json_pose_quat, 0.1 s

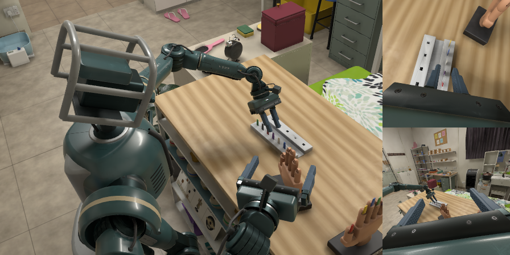R 411 -196 1241, 50 86 -7, 86 -49 13, 110. L 527 345 859, 27 -53 -80, -90 -44 -1, 28. Base. Camera 242 -760 1878, -1 75 -66, 99 -7 -10
{"right": {"position": [0.411, -0.196, 1.241], "rotation": [0.302, -0.609, -0.405, -0.612], "gripper": 0.110}, "left": {"position": [0.527, 0.345, 0.859], "rotation": [0.163, 0.806, -0.503, 0.267], "gripper": 0.028}, "base": [0.000, 0.000, 0.000]}

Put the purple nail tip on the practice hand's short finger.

{"right": {"position": [0.411, -0.195, 1.241]}, "left": {"position": [0.527, 0.345, 0.838], "rotation": [0.162, 0.808, -0.499, 0.267], "gripper": 0.014}}
